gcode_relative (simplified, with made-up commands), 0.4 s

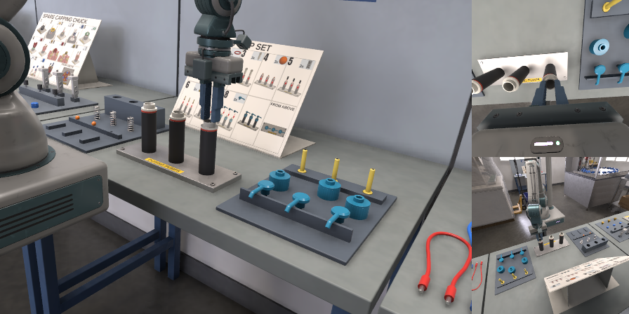R 412 -143 133, 0 1 -100, -1 -100 -1, 16. Base. Camera -199 -610 339, 78 51 -36, 57 -82 8

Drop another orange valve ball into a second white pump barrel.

G91 G1 X0.0 Y2.7 Z10.8 A0.0 B0.0 C0.0 S26.4
